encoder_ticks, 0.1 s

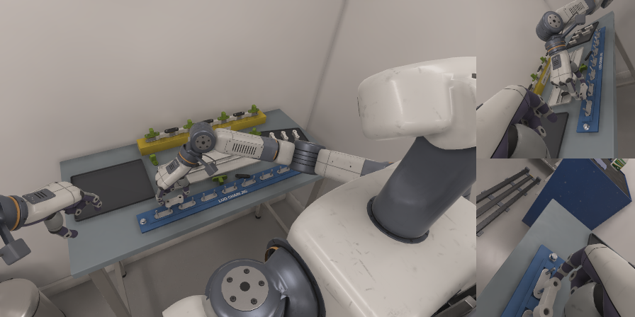R joints 65 -2 -67 74 72 -69 -24, 503 194 65, 0 0 -100, 1 100 0, 36, tips 15 11 124, 15 79 125, 7 45 62, -10 43 55, -22 42 51. L joints 80 99 -76 105 137 -64 -63, 420 410 201, 13 -22 -97, -49 84 -26, 34, tips 15 -13 124, 15 -80 125, 7 -43 74, -10 -40 66, -22 -39 60. Torso joints 682. Base. Camera -21 321 712, 62 -41 -67, -49 -87 8
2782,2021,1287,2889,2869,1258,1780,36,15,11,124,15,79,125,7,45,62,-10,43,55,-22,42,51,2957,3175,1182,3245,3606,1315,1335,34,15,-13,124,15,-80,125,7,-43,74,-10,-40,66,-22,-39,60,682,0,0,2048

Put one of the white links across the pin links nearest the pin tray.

2784,2022,1285,2888,2874,1259,1780,21,16,20,124,16,70,125,7,45,62,-11,43,55,-22,42,50,2957,3175,1183,3245,3606,1314,1336,34,14,-12,124,15,-81,125,7,-43,74,-10,-40,66,-22,-39,60,682,0,0,2048
